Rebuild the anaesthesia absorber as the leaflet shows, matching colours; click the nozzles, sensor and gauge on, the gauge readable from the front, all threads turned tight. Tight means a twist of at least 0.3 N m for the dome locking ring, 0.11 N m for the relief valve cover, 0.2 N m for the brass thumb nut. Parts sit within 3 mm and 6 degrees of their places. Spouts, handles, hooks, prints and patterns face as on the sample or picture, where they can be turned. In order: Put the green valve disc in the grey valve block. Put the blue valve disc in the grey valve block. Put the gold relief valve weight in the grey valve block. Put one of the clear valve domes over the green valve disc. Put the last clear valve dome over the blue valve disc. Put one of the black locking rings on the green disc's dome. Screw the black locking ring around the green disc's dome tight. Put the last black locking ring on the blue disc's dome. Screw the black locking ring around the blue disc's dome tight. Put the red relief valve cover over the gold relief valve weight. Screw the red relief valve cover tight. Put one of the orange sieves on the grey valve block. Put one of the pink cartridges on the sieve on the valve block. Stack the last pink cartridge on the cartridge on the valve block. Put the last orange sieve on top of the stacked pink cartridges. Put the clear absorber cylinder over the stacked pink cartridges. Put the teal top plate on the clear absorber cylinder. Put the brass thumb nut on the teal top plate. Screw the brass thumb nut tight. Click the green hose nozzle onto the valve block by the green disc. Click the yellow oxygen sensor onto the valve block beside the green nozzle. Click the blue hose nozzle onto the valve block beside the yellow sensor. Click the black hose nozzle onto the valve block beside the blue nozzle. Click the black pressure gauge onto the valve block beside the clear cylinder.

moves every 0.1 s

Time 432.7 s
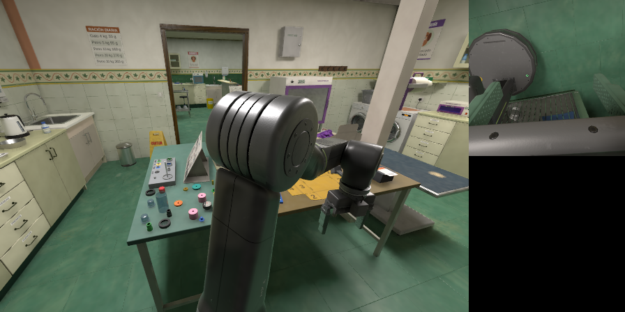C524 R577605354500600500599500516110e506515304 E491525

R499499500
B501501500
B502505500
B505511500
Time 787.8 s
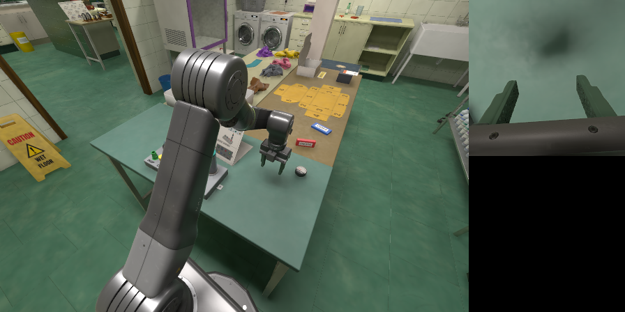C545 R540649384499600500582500443070e488532329 E448545

R550506521501506499500
R550507518501506499500
R551507516500506499500
R550510514500506500500
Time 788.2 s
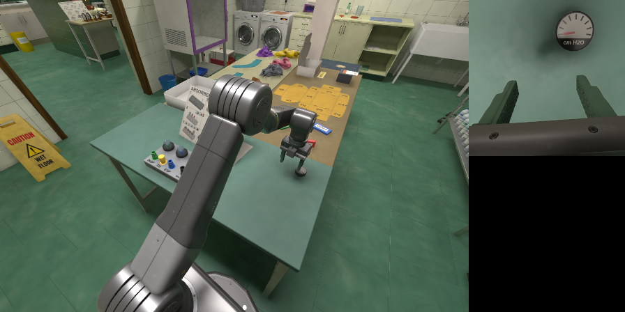C545 R562652392500600500576500435070e500546336 E448545

R547513510500506500500
R537515506501505499500
R522516503501504499500
R508513501
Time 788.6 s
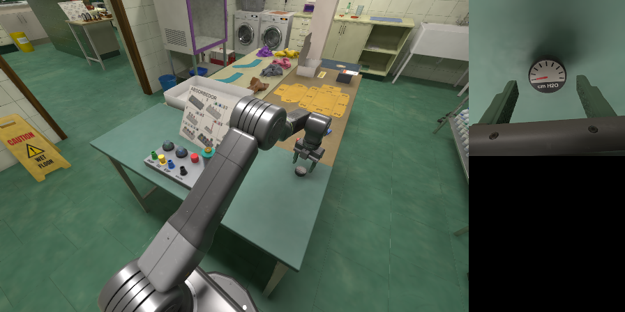C545 R575658394500600500572500431070e510559340 E448545

hold
hold
R499499499
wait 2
R499499500
R498499501
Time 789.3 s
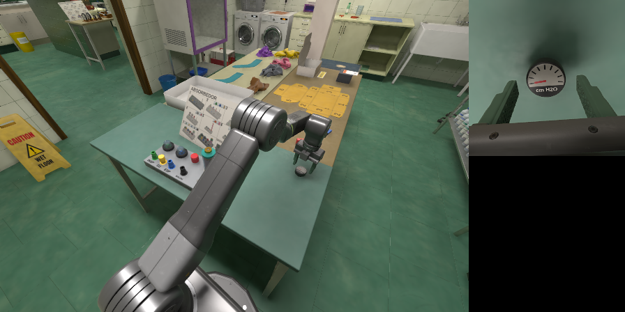C545 R576660394500600500572500430070e511560340 E448545

hold
hold
hold
R499507499
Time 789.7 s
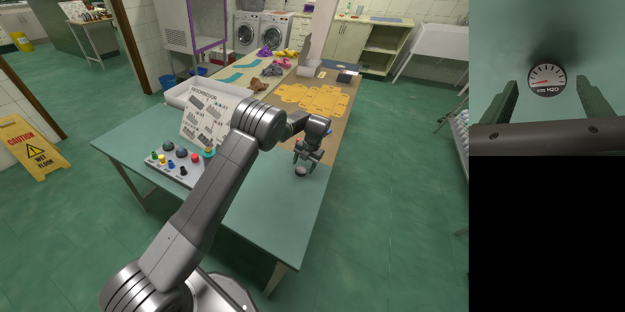C545 R576660394500600500572500430070e511560341 E448545

R499515499
R499519499
R499516500
R498509499
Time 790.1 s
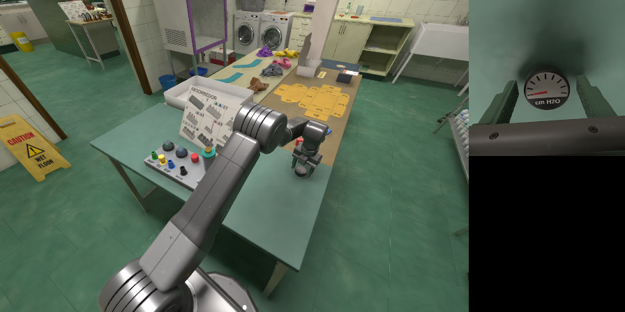C545 R576667394500600500572500430070e512564342 E448545

hold
R499499500
R499499500500500500460
R499500500500500500460
R499499499500500500460
